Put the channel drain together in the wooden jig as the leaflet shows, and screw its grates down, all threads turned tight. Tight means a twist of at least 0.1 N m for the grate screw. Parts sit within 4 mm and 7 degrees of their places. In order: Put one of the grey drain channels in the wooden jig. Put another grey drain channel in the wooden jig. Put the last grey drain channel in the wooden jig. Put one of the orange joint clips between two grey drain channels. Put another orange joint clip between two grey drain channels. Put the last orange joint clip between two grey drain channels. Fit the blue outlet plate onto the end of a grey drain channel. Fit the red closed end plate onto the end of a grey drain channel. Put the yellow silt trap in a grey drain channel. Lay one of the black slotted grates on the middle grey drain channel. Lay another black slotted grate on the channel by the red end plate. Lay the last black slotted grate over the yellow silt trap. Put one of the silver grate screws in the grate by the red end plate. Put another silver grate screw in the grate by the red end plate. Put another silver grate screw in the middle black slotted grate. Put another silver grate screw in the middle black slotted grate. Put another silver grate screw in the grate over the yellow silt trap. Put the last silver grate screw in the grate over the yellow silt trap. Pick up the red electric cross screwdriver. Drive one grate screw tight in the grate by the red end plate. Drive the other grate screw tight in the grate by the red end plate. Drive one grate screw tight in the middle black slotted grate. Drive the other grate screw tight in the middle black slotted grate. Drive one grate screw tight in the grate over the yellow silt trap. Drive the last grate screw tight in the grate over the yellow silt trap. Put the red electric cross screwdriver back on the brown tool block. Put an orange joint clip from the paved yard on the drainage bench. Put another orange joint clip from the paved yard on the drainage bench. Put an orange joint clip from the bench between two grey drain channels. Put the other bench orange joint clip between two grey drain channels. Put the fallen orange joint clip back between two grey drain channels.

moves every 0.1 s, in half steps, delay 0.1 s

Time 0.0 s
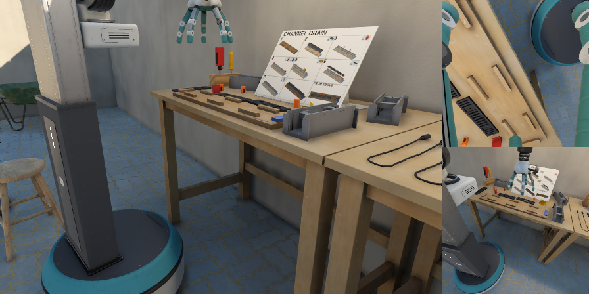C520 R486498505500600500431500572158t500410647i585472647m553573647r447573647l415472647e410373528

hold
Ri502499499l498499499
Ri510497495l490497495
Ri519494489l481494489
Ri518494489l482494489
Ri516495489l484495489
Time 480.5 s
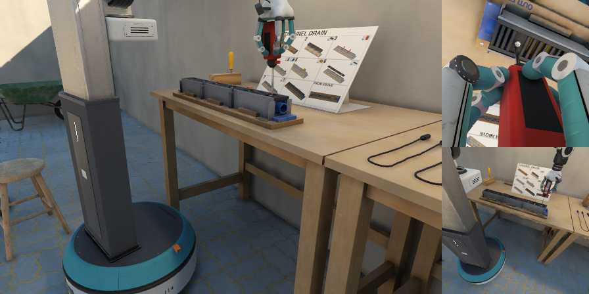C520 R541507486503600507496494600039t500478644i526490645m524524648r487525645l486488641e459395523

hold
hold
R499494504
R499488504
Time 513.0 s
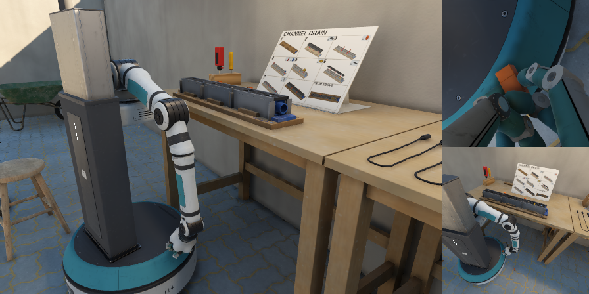C520 R452708505467581549545558432018t500529598i516495648m505490615r494491616l484495648e457557491

hold
hold
R499498502i492501498l507501498
R499496502l508501498
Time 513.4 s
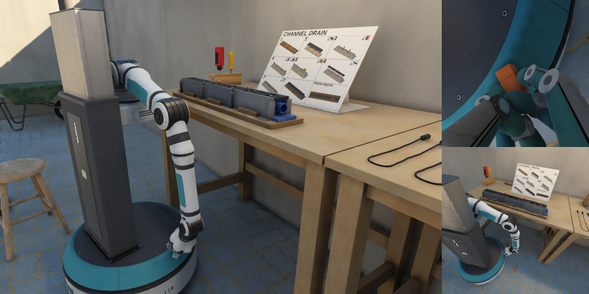C520 R452707504467581549545558432018t500529598i516495650m505490615r494491616l484495649e457557491

R499492502t500499501
R499488502
R500484500
R500480500
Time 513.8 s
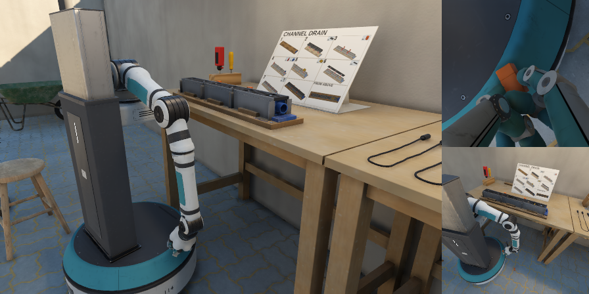C520 R451706505468581549545558432018t500529598i516495650m505490615r494491616l484495650e457555491

R500474500
R500470502
R500472502
R499476502
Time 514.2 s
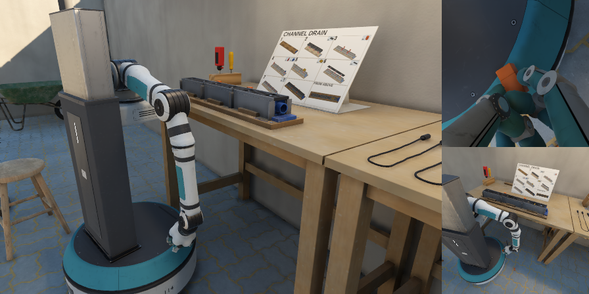C520 R452699505468581548545558432018t500529598i516495650m505490615r494491616l484495650e458548489

R500484500
R500490500
hold
hold
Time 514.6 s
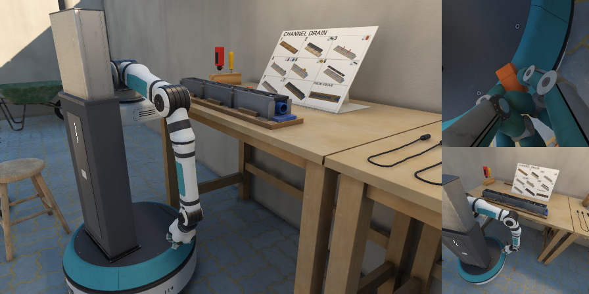C520 R451697505468581548545558432018t500529598i516495650m505490615r494491616l484495650e459545489

hold
R500498502
R500492502e500496500
R500484500e500488502
R500478500e498480500
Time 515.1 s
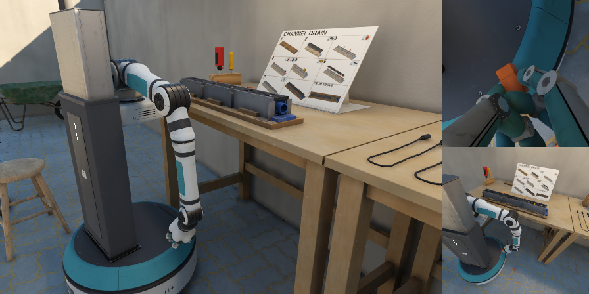C520 R451695505467581548545558432018t500529598i516495650m505490615r494491616l484495650e459544489

R500470502e498474500
R499462502e498466500
R500456500e498460499
R500452500e500454498
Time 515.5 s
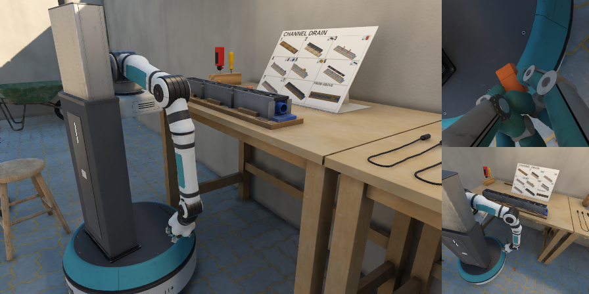C520 R451687505468581549545558432018t500529598i516495650m505490615r494491616l484495650e459535489

R500454502e502458500
R500460502e500464500
R500462502e498464500
R500458500e498462500
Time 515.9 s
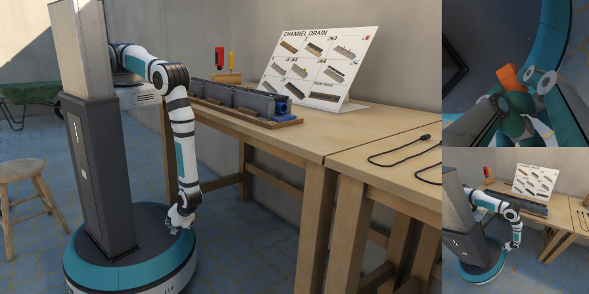C520 R452677505468581548545558432018t500529598i516495650m505490615r494491616l484495650e459526489

R498458500e498460500
R499458502e498462499
R500460502e500464500
R500466502e500468502
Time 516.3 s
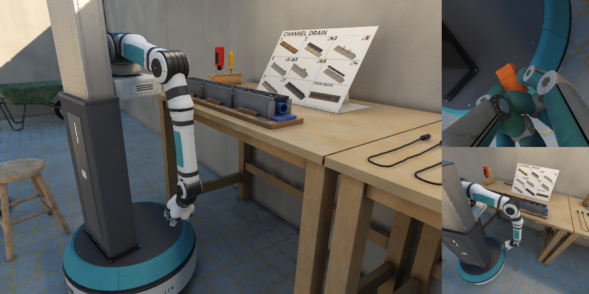C520 R451669505468581549545558432018t500529597i516495650m505490615r494491616l484495650e459519489

R500462502e500466500
R500464500e498468499
R500464500e498468500
R499460502e498464500
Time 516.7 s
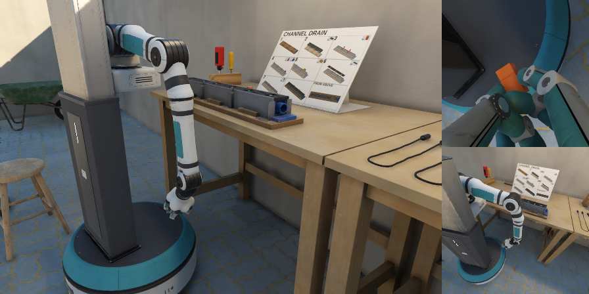C520 R451660505467581549545558432018t500529598i516495650m505490615r494491616l484495650e459508489

R500456502e498460499
R500458502e500462500
R500464502e500468500
R499470502e498472500
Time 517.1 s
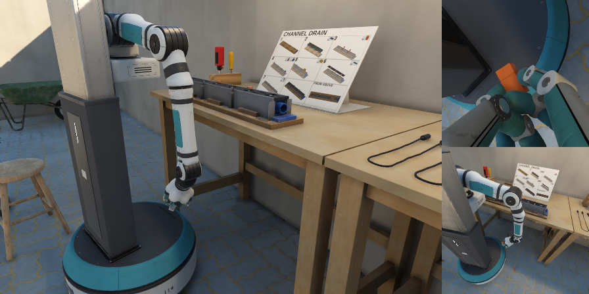C520 R452651505467581548545558432018t500529597i516495650m505490615r494491616l484495650e459499489

R500464502e498468500
R500458500e498462500
R500454500e498456499
R499460502e498462500
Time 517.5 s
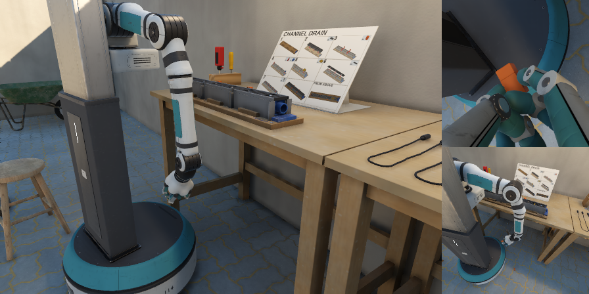C520 R452642504467581548545558432018t500529598i516495650m505490615r494491616l484495650e459491489

R500460502e500464502
R500458502e500460500
R500464502e500468500
R499468502e498472500
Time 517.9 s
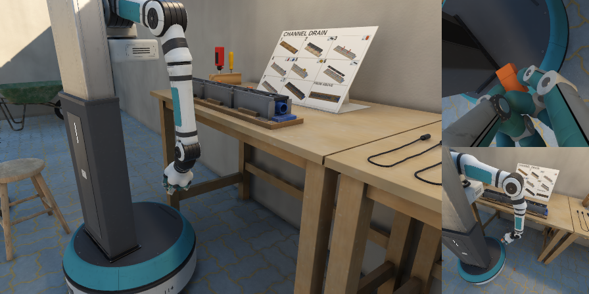C520 R452634505467581548545558432018t500529597i516495650m505490615r494491616l484495650e459484489

R499462502e498464500
R500458502e498460500
R500458502e498462500
R500462502e498466500
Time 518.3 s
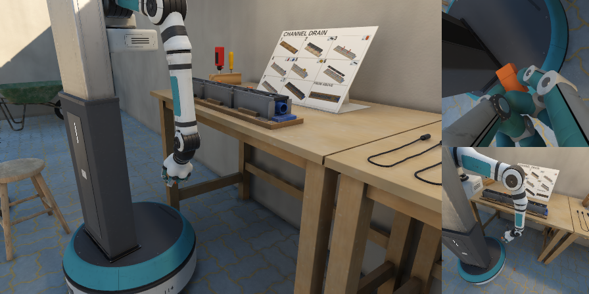C520 R452626505468581548545558432018t500529597i516495650m505490615r494491616l484495650e459476489

R499470502e498474500
R499478502e498482500
R500486502
Re498496500
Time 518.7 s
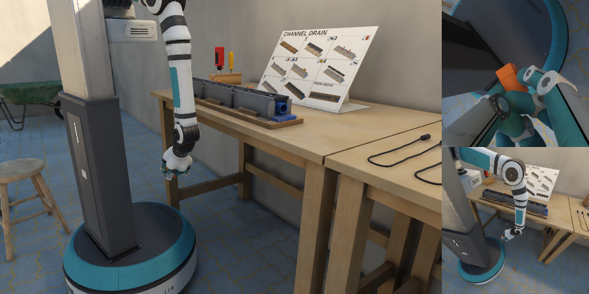C520 R452620505467581549545558432018t500529598i516495650m505490615r494491616l484495650e459468489

hold
hold
R499498502
hold
R500496500
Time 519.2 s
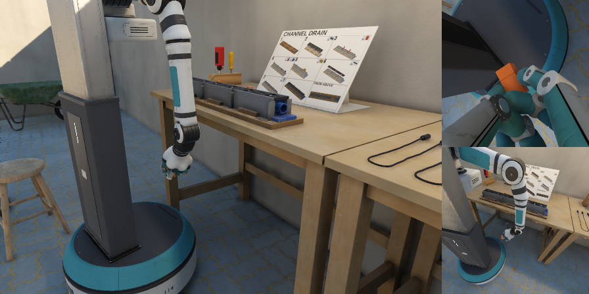C520 R451619505467581549545558432018t500529597i516495650m505490615r494491616l484495650e459468489

R505482488498500499500
R512466474495500497500
R522446457495498497500
R527428446495498497500
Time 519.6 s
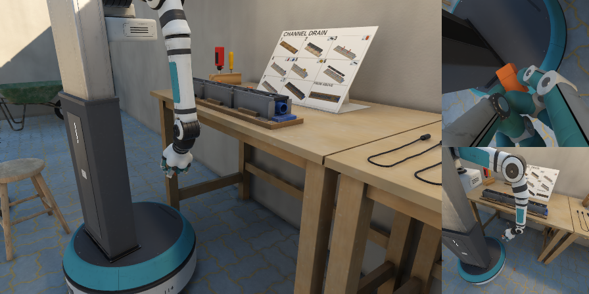C520 R453614500469583547546556431018t500529598i516495650m505490615r494491616l484495650e458461488

R532418438493498496500
R531416436493500496500
R531416436495500495500
R531416436495498495500
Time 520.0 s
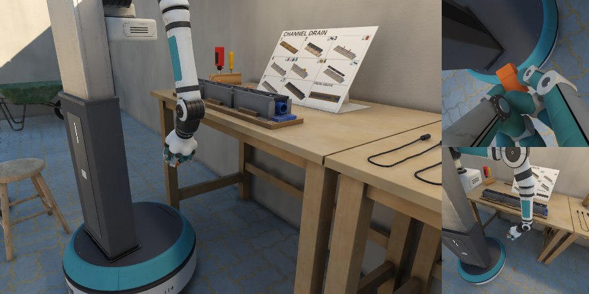C520 R460596486471586542548551429018t500529597i516495650m505490615r494491616l484495650e456444486

R532416438493498496500
R532414440493498496500
R535410450493498498500
R536404462493498498500
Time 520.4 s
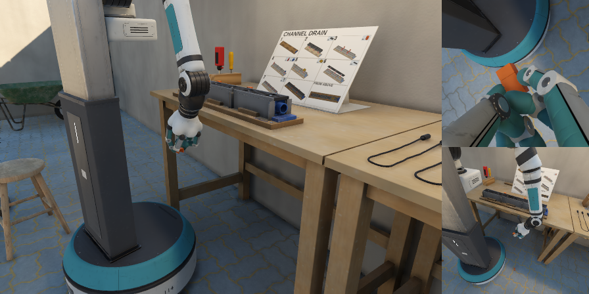C520 R467578471474589537551545427018t500529598i516495650m505490615r494491616l484495650e453429487

R538400478495500497500
R539398492495500497500
R539398509495500497500
R538398521
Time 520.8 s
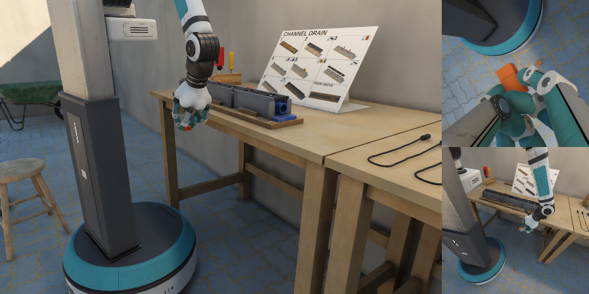C520 R476555467476591533553541425018t500529597i516495650m505490615r494491616l484495650e451413494

R537400532500500498500
R537402538498500499500
R538402544
R540406550500500498500
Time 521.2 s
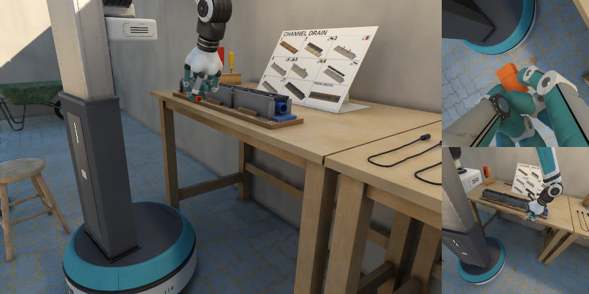C520 R484533473477592531553538424018t500529598i516495650m505490615r494491616l484495650e449398505

R538414560
R539424571
R540440583502502501500
R538456593505502503500
